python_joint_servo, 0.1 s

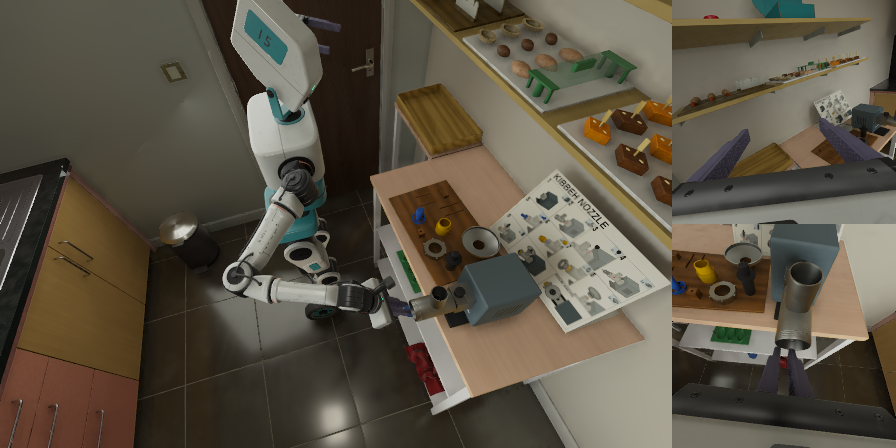R joints 104 138 -101 115 -84 59 -26, 268 -591 110, 61 2 -79, 0 -100 -2, 14. L joints 43 73 51 139 -66 92 32, 279 268 523, 87 -47 -17, -48 -87 -6, 128. Torso joints 397. Base. Camera 81 -898 1075, 5 57 -82, 97 -22 -10
right.servo_j([1.816, 2.402, -1.769, 2.003, -1.460, 1.027, -0.457])
right.gripper.move(0.014)
left.servo_j([0.759, 1.269, 0.898, 2.419, -1.159, 1.611, 0.564])
left.gripper.move(0.128)
torso.move(0.397)
base.move(0.000, 0.000, 0.000)

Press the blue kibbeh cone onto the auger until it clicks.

right.servo_j([1.732, 2.378, -1.691, 2.128, -1.480, 1.127, -0.257])
left.servo_j([0.759, 1.272, 0.896, 2.416, -1.159, 1.609, 0.563])
